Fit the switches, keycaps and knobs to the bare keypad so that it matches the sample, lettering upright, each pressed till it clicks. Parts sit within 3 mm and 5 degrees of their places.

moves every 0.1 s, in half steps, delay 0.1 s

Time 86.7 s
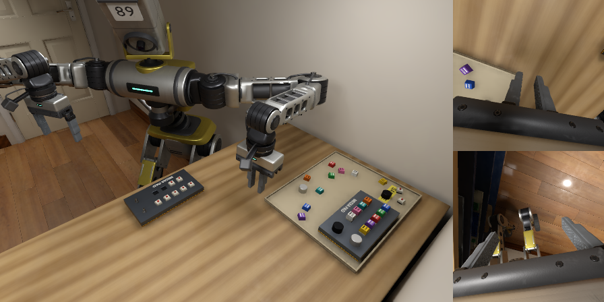C537 R377612415500600500405500532110e318577452 L529630377499600500423499564022e566582440

L629500490500492497500
L628502498500492500500
L628502508500492500500
L629500513499492498500e499500521
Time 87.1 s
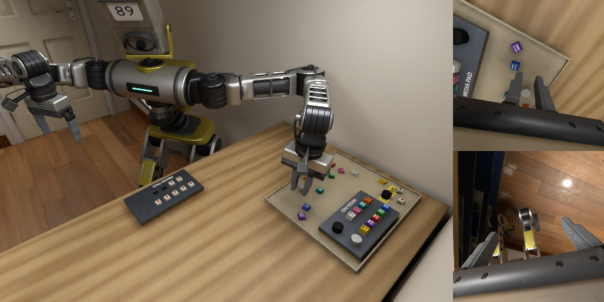C537 R377612415500600500405500532110e318576452 L557630376499600500420499559022e566580448

L629500516499492498500e500506510
L629502518500492497500e500502500
L629500518500492497500e502502483
L628500517500492500500
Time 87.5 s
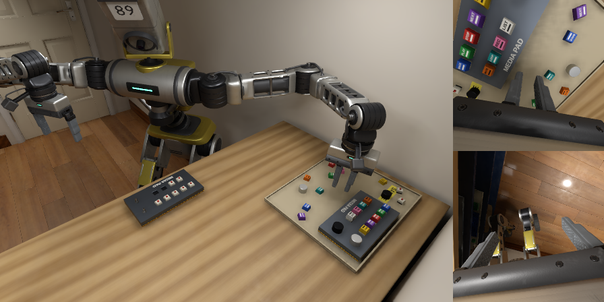C537 R377612415500600500405500532110e318577452 L586630380500600500416500554022e566581448

L621502515500492500500
L611502512500492497500
L593502509
L573504507499496496500
